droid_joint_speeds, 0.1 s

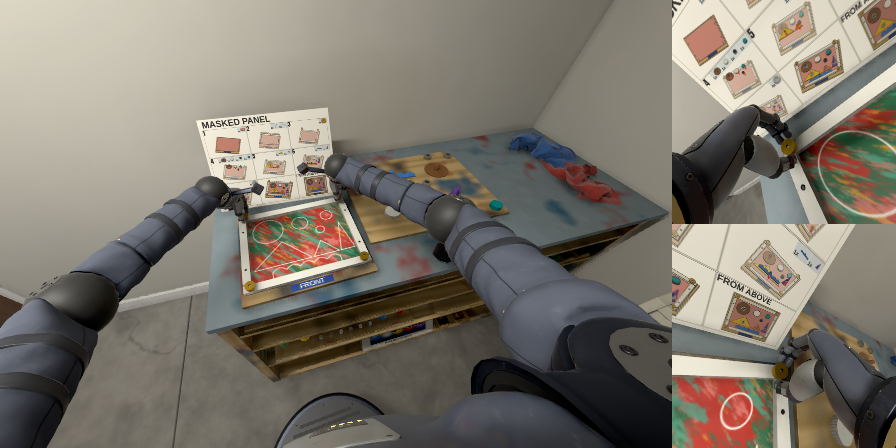R joints 64 20 -69 54 31 -65 64, 732 -212 919, 0 0 -100, 91 -41 0, 24, tips 10 27 124, 24 66 125, 7 67 125, -9 40 58, -22 40 52. L joints 65 15 -73 52 42 -52 40, 732 109 919, 0 0 -100, -100 8 0, 24, tips 15 -27 124, 24 -67 126, 6 -64 125, -9 -41 57, -22 -40 52. Torso joints 791. Base. Head -17 49. Camera 125 -22 1499, 63 -19 -75, -29 -96 0

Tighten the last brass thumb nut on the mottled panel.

[-0.04, 0.28, 0.08, 0.03, 0.96, 0.84, -2.03, 0.79, 0.026, 0.035, 0.005, 0.000, -0.030, 0.005, -0.005, -0.035, 0.000, -0.005, 0.000, 0.040, 0.004, -0.005, 0.034, 0.01, -0.44, 0.08, -0.38, -0.72, -0.82, 1.57, 0.81, -0.002, -0.051, -0.010, -0.005, 0.040, -0.009, 0.000, 0.026, -0.005, -0.005, 0.000, 0.040, 0.004, 0.000, 0.035, 0.000, 0.000, 0.000, 0.00, 0.00, 0.00]
